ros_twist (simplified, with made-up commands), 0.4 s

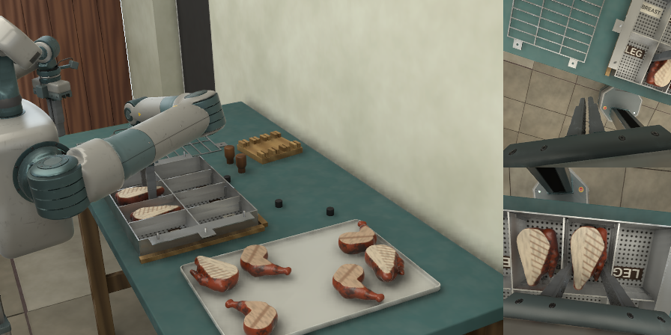R 451 236 44, 0 0 -100, 19 98 0, 67. L 292 512 198, 0 0 -100, 32 -95 0, 7. Base. Camera -249 -1512 929, 47 78 -40, 84 -54 -5

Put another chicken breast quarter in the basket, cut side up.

right_twist: {linear: {x: -0.002, y: 0.000, z: -0.026}, angular: {x: 0.00, y: 0.00, z: 0.00}}
right_gripper: {position: 0.058}
left_twist: {linear: {x: 0.000, y: 0.000, z: 0.000}, angular: {x: 0.00, y: 0.00, z: 0.00}}
left_gripper: {position: 0.008}
cmd_vel: {linear: {x: 0.000, y: 0.000}, angular: {z: 0.000}}
